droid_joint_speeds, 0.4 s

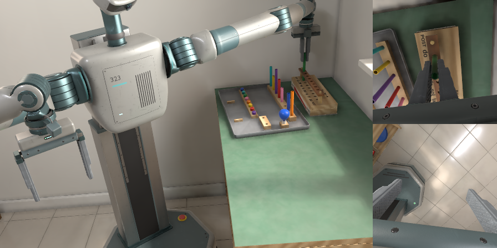R joints 101 69 -77 132 -71 105 -114, 413 -344 288, 0 0 -100, 0 -100 0, 128. L joints 118 74 78 44 74 85 29, 12 972 172, 0 0 -100, 54 84 0, 12. Torso joints 672. Base. Camera 1252 -414 833, -78 42 -48, 52 84 -12

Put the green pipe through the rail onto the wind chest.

[0.00, 0.00, 0.00, 0.00, 0.00, 0.00, 0.00, 0.00, 0.02, -0.02, -0.07, 0.02, 0.03, 0.03, -0.02, 0.76, 0.000, 0.000, 0.000, 0.000]
